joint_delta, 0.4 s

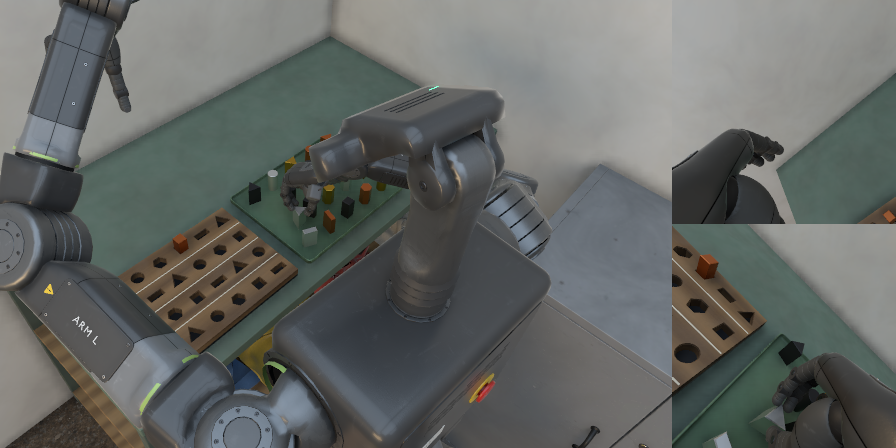R joints 25 51 -35 112 40 -66 27, 455 -255 62, 0 0 -100, 97 25 0, 20, tips 15 29 124, 23 64 125, 7 65 125, -10 40 66, -21 39 59. L joints 97 10 -52 73 50 -107 46, 565 49 454, 0 0 -100, -100 0 0, 96, tips 15 12 123, 21 -106 124, 4 -106 125, -13 -107 122, -28 -104 102. Torso joints 369. Base. Camera -172 323 992, 44 -49 -75, -69 -72 7

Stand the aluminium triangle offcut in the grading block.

R490495496487490517497480t503526491i498487496m499487495r500500497l501500497 B500500500
